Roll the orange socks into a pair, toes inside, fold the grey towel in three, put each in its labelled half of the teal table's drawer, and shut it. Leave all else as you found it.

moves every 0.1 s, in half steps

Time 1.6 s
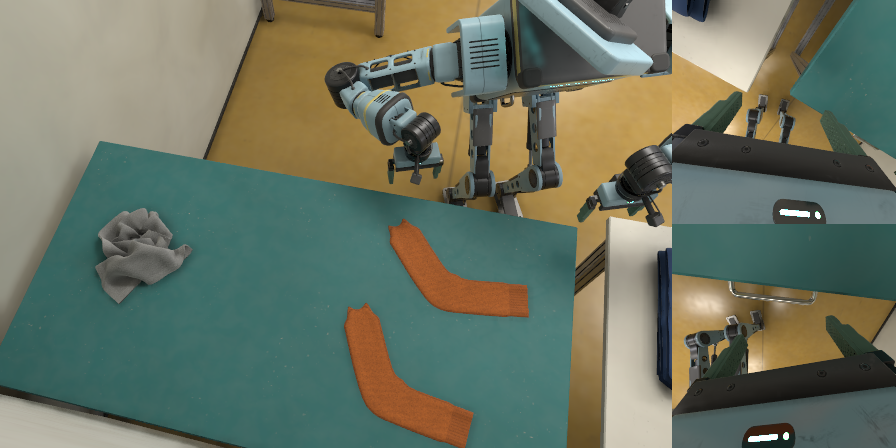C565 R537820429500600499401500489110e492790486 L646793385500600501401500488110e715749417

hold
R498494499e505508496 L500494500e498510499
R498480499e509508494 L500478500e493520496
R500464500e506486494 L500462500e491518496
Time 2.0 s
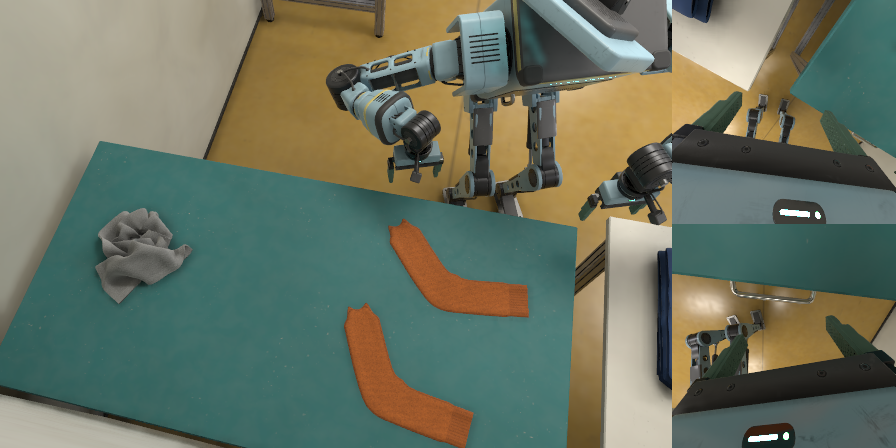C565 R537818429500600499401500489110e493792485 L646791385500600501401500488110e715751416

R502452501e501464496 L500450500498500499500e485508497
R500446500498500499500e498454496 L500444500e483500501
R500450500e498456496 L500450500e483496501
R500460500500500500500e499460497 L500462500e486496503
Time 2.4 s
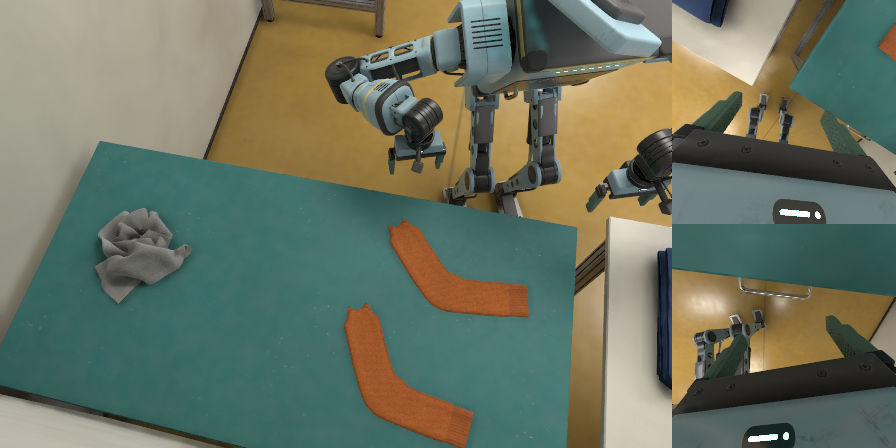C565 R537806429501600498401501489110e493783485 L646779386501600500401501488110e711752416

R500468500502500501500e500462500 L500470500e485498505
R500482500e502470504 L500484500502500501500e488506504
L498500499e493510503
hold
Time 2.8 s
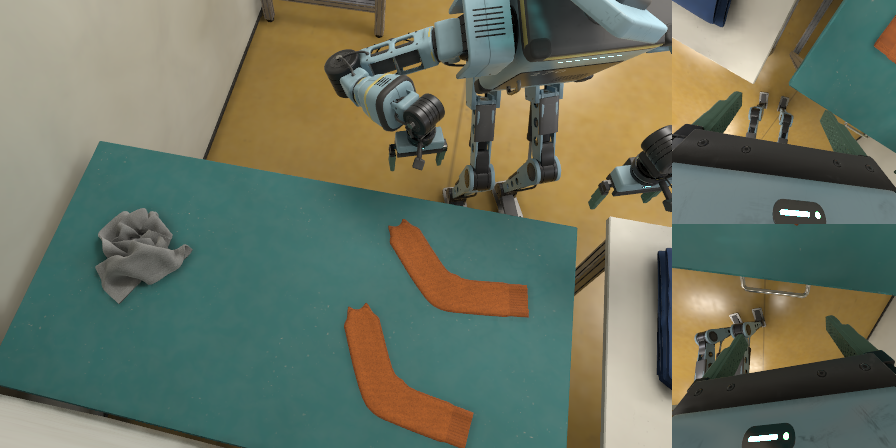C565 R537803429500600499401500489110e493777485 L646776385500600501401500488110e709752417

L500500500
R500498500
hold
E507499
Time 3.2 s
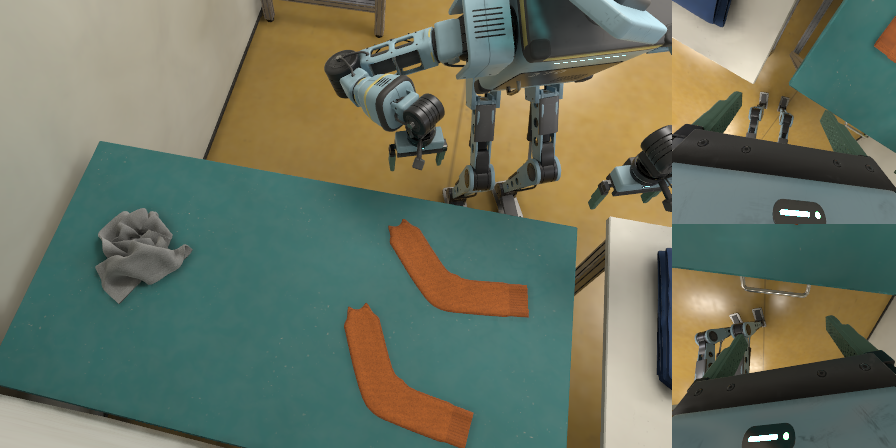C565 R537803429500600499401500489110e493778485 L646776385500600501401500488110e709752417

E528496
E559491
E593485
E621480
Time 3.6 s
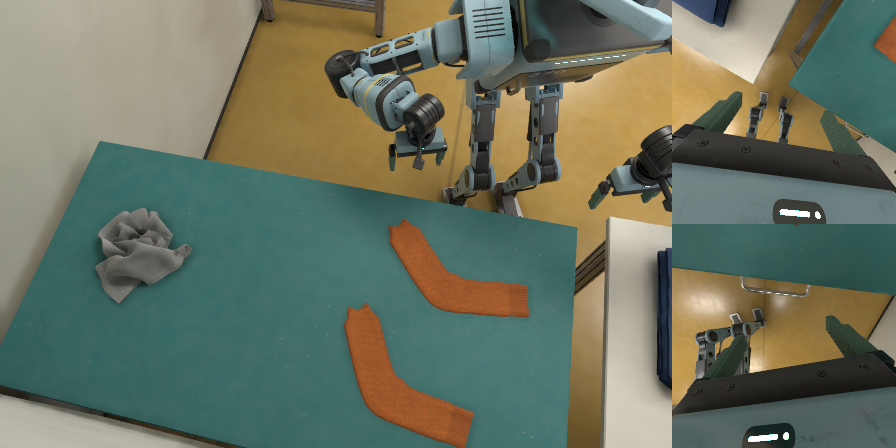C565 R537803429500600499401500489110e493778485 L646776385500600501401500488110e709752417

E640477
E645477
E638478
E618481
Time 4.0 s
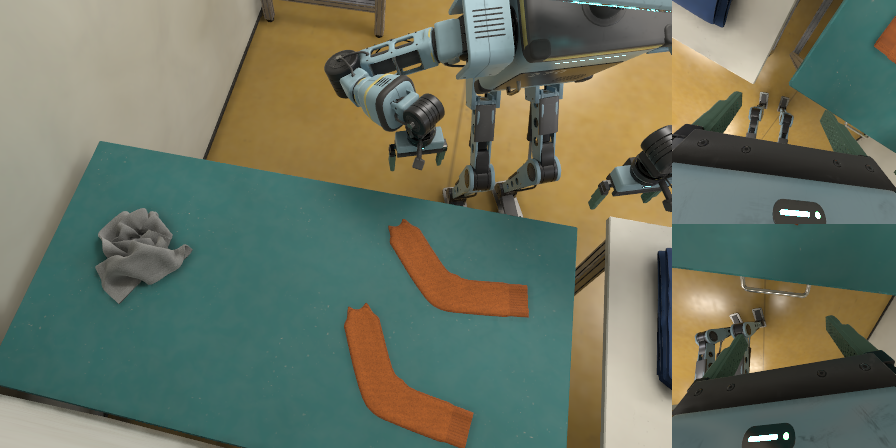C565 R537803429500600499401500489110e493778485 L646776385500600501401500488110e709752417

E587486
E551492
hold
hold
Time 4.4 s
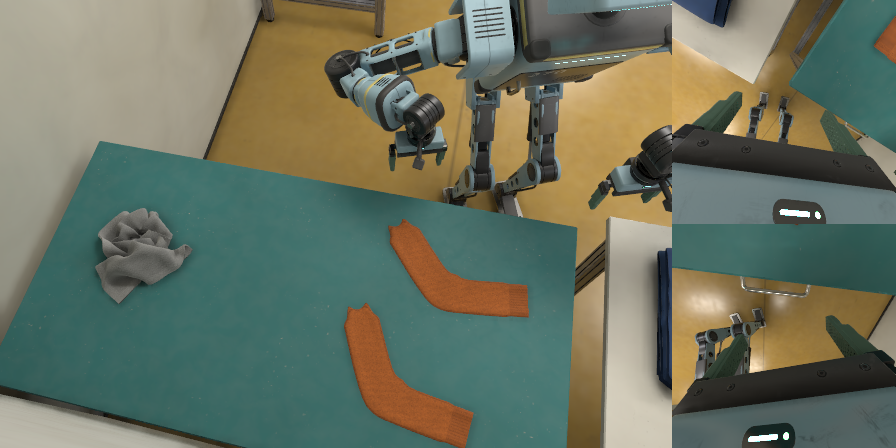C565 R537803429500600499401500489110e493778485 L646776385500600501401500488110e709752417

hold
hold
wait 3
B502497498
B505493495
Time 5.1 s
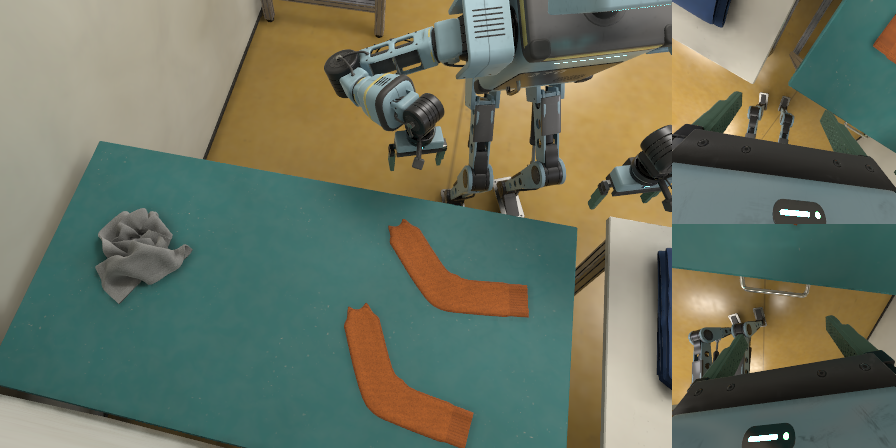C565 R537803429500600499401500489110e493778485 L646776385500600500401500488110e708752416

B509488492
B512484489
B515480486
B518475483
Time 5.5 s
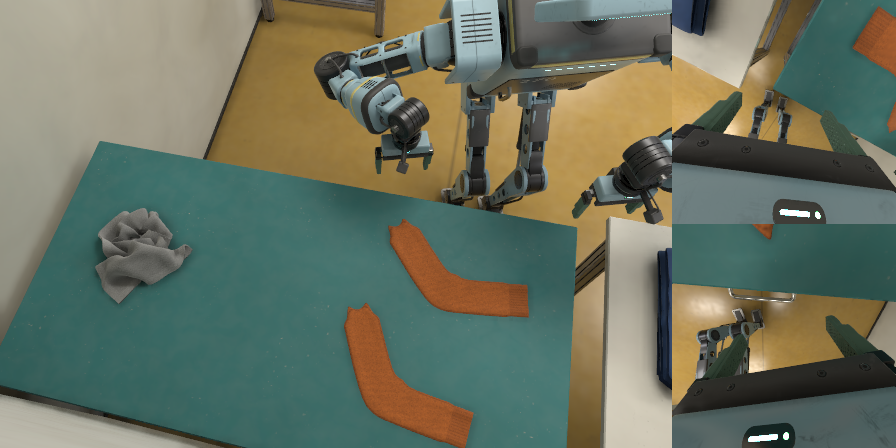C565 R527803426500600499400500493110e486778484 L634776378500600500400500492110e699752409

B521472481
B523469479
B525466477
B526464475
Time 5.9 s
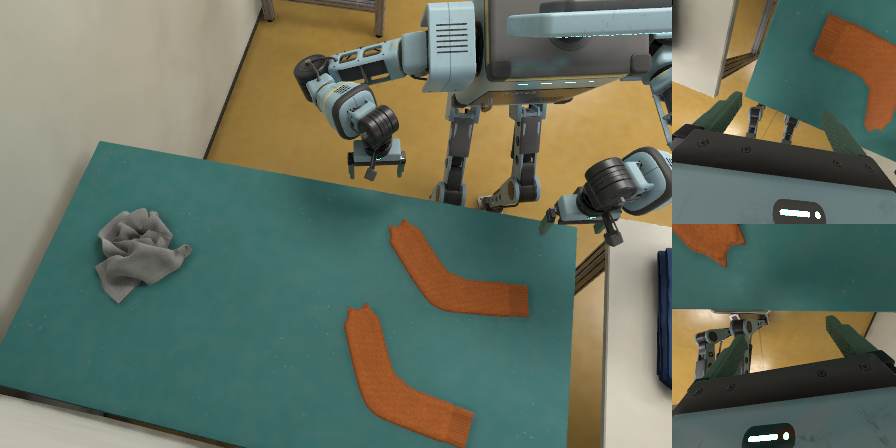C565 R509803421500600499400500500110e473778482 L613776367500600501400500499110e681752394

B527463474
B527462474
B528461474
B528461474
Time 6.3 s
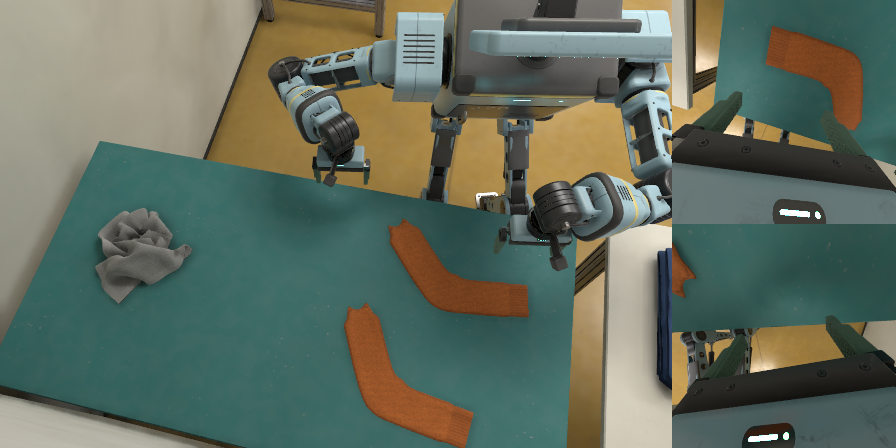C565 R487803418500600499400500507110e456778481 L586776355500600501400500506110e657752377

B527462474
B526464475
B525466477
B523468479
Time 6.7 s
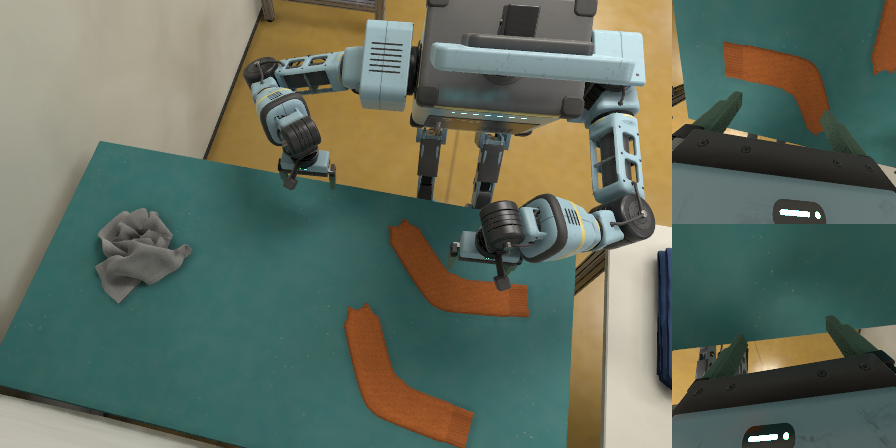C565 R466803416500600499401500515110e440778482 L561776347500600501401500514110e632752363

B520471480
B518475482
B516479485
B513483489
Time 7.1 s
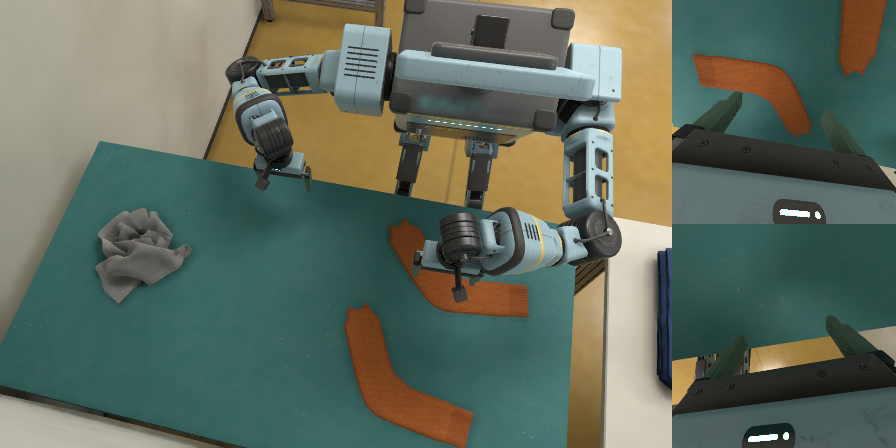C565 R452803416500600499402500520110e428778483 L543776342501600500402500519110e614752354

B509488492
B506492494
hold
hold
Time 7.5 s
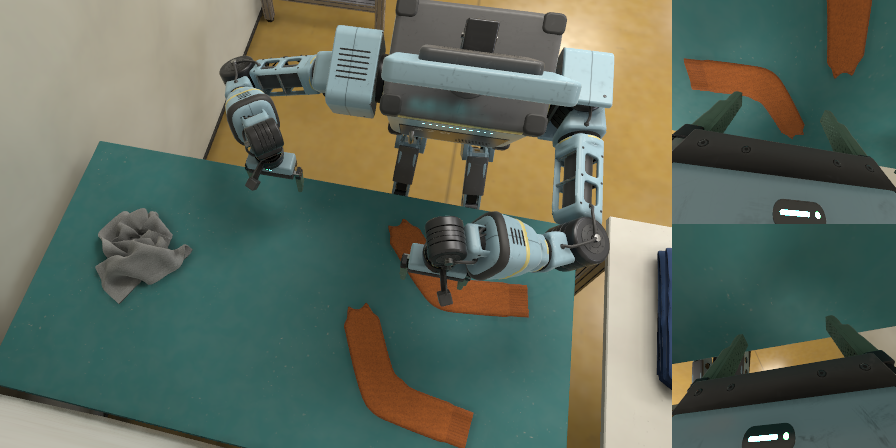C565 R448803416500600499402500521110e424778483 L538776341501600500402500520110e607752351

hold
hold
hold
hold
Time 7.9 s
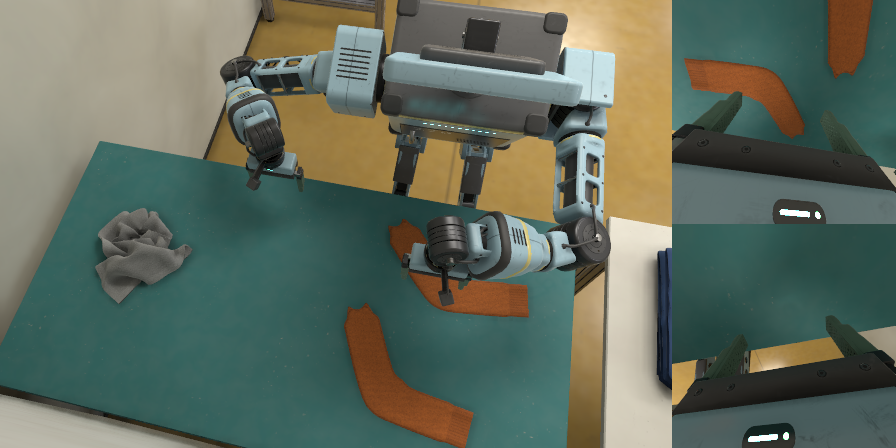C565 R448803416500600499402500521110e424778483 L538776341500600500402500520110e608752351

hold
R502500498
R505500495500500498500
R507500492e498504490
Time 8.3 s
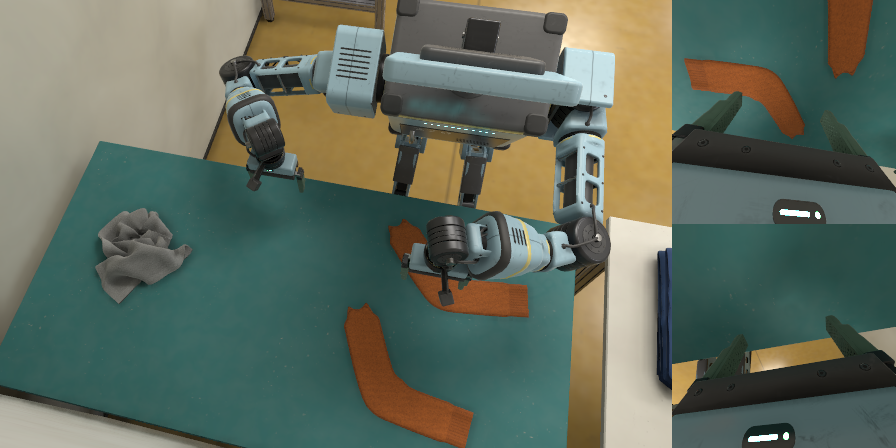C565 R449803415501600499402501521110e424777483 L538776341500600500402500520110e608752351

R508500488498500498500e499506486
R511498485497500497500e499508484
R513498485e496502482
R515498483499500496500e495502478
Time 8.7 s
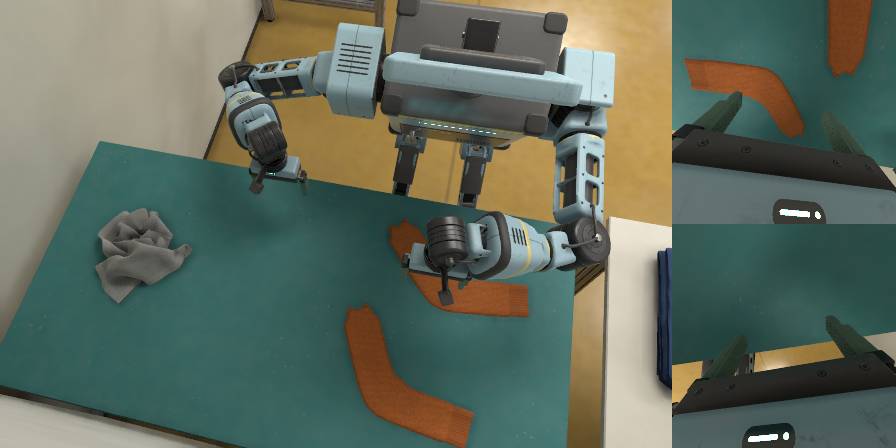C565 R451803412503600498402503521110e424778479 L538776341500600500402500520110e608752351

R516498480497500497500e495502477
R518498478497500497500e495502475
R520496477499500496500e492502473
R520492477499500494500e494498471
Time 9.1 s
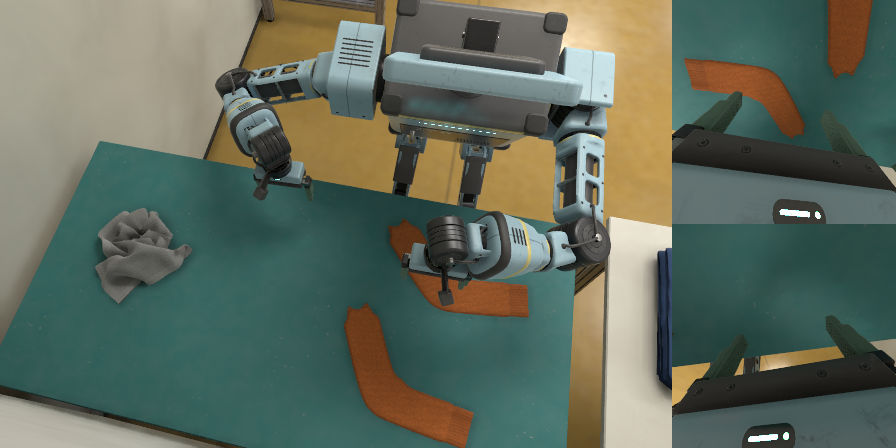C565 R455802408506600496402506521110e422778474 L538776341500600500402500520110e608752351

R520492477e493498469
R519492475497500497500e495494466
R521492475e493490467
R520490477500502498500e493488467
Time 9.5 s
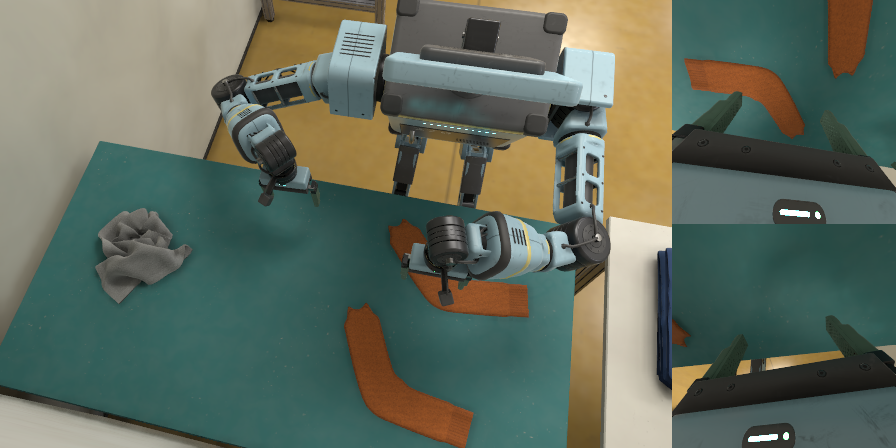C565 R460800402508600495403509521110e421777467 L538776341500600500402500520110e608752351

R518490478500504498500e493486467
R518490478500504498500e493484469
R516488480e494484471
R514486481500504500500e494478471
